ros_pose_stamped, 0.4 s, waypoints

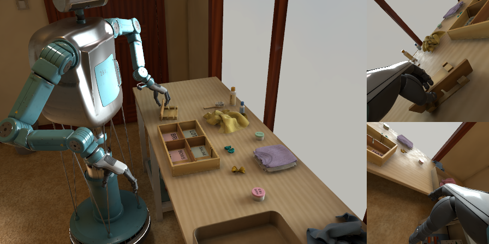R 326 -454 154, 0 0 -100, 100 0 0, 96, tips 15 -12 123, 21 106 124, 4 106 125. L 255 407 61, 7 1 -100, -98 -18 -7, 18, tips 15 -30 124, 24 -64 125, 7 -63 125. Base. Camera 757 -1301 915, -19 85 -48, 98 20 -3
right_pose: {position: {x: 0.3263, y: -0.4545, z: 0.1540}, orientation: {x: 0.707, y: 0.707, z: -0.001, w: 0.000}}
right_gripper: {position: 0.0960}
right_thumb: {thumb_x: 0.0150, thumb_y: -0.0120, thumb_z: 0.1231}
right_index: {index_x: 0.0212, index_y: 0.1056, index_z: 0.1243}
right_middle: {middle_x: 0.0040, middle_y: 0.1063, middle_z: 0.1253}
left_pose: {position: {x: 0.2546, y: 0.4072, z: 0.0615}, orientation: {x: -0.769, y: 0.639, z: -0.024, w: 0.026}}
left_gripper: {position: 0.0181}
left_thumb: {thumb_x: 0.0152, thumb_y: -0.0303, thumb_z: 0.1244}
left_index: {index_x: 0.0239, index_y: -0.0636, index_z: 0.1251}
left_middle: {middle_x: 0.0066, middle_y: -0.0633, middle_z: 0.1251}
base: {forward: 0.0000, left: 0.0000, turn_left: 0.000}

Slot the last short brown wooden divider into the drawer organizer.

right_pose: {position: {x: 0.3257, y: -0.4538, z: 0.1546}, orientation: {x: 0.707, y: 0.707, z: -0.001, w: 0.001}}
left_pose: {position: {x: 0.2540, y: 0.4078, z: 0.0533}, orientation: {x: -0.769, y: 0.639, z: -0.023, w: 0.027}}
left_gripper: {position: 0.0187}
left_thumb: {thumb_x: 0.0146, thumb_y: -0.0299, thumb_z: 0.1238}
left_index: {index_x: 0.0242, index_y: -0.0641, index_z: 0.1252}
left_middle: {middle_x: 0.0057, middle_y: -0.0633, middle_z: 0.1244}
base: {forward: -0.0005, left: 0.0003, turn_left: 0.000}
